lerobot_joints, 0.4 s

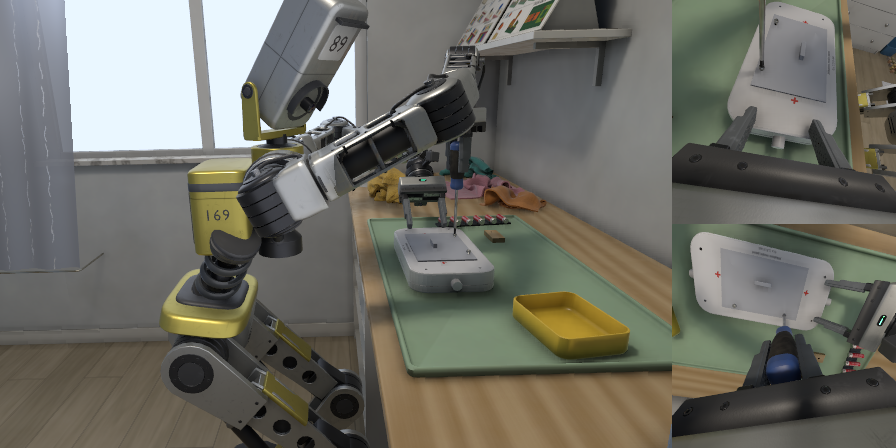R joints 116 0 -84 69 113 -104 -130, 412 56 210, 0 1 -100, -40 92 1, 29. L joints 111 70 -115 120 135 -50 -61, 367 142 63, 0 -75 -66, -100 0 0, 70. Torso joints 232. Base. Camera 136 -999 383, 1 96 -27, 100 -2 -2
{"right_j1.pos": 116.1, "right_j2.pos": 0.5, "right_j3.pos": -83.6, "right_j4.pos": 69.4, "right_j5.pos": 113.1, "right_j6.pos": -104.4, "right_j7.pos": -130.2, "right_grip.pos": 27, "left_j1.pos": 110.5, "left_j2.pos": 70.5, "left_j3.pos": -114.6, "left_j4.pos": 119.9, "left_j5.pos": 134.7, "left_j6.pos": -50.3, "left_j7.pos": -60.5, "left_grip.pos": 63, "t1.pos": 231.6, "forward.pos": 0.0, "left.pos": 0.0, "turn_left.pos": 0.0}

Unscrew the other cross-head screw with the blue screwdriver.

{"right_j1.pos": 119.5, "right_j2.pos": -0.2, "right_j3.pos": -87.7, "right_j4.pos": 67.5, "right_j5.pos": 117.2, "right_j6.pos": -102.8, "right_j7.pos": -102.2, "right_grip.pos": 0, "left_j1.pos": 110.2, "left_j2.pos": 70.1, "left_j3.pos": -115.2, "left_j4.pos": 120.0, "left_j5.pos": 133.7, "left_j6.pos": -49.9, "left_j7.pos": -60.3, "left_grip.pos": 63, "t1.pos": 230.4, "forward.pos": -0.2, "left.pos": 0.0, "turn_left.pos": 0.0}
